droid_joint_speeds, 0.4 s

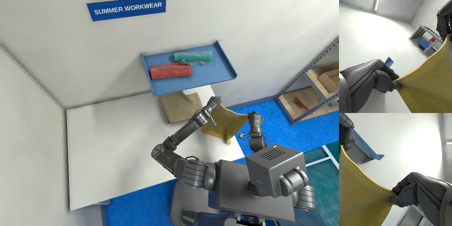R joints 8 16 -32 135 -32 -62 38, 502 -99 306, 75 1 -66, 66 0 75, 1, tips 14 31 105, 19 45 106, 3 45 107, -11 38 102, -24 40 92. L joints 19 34 -27 123 17 -35 24, 550 91 307, 66 -37 -66, -57 32 -75, 0, tips 13 -34 106, 19 -44 106, 3 -45 105, -11 -38 102, -23 -40 92. Torso joints 810. Base. Camera -71 332 1214, 47 4 -88, 19 -98 6

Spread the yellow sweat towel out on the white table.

[0.03, 0.01, 0.01, 0.00, 0.04, 0.02, -0.02, 0.99, 0.000, 0.000, 0.000, 0.000, 0.000, 0.000, 0.000, 0.000, 0.000, 0.000, 0.000, 0.000, 0.000, 0.000, 0.000, -0.01, -0.03, 0.02, 0.02, -0.04, -0.03, 0.01, 1.00, 0.000, 0.000, 0.000, 0.000, 0.000, 0.000, 0.000, 0.000, 0.000, 0.000, 0.000, 0.000, 0.000, 0.000, 0.000, 0.000, 0.000, 0.000, 0.000]
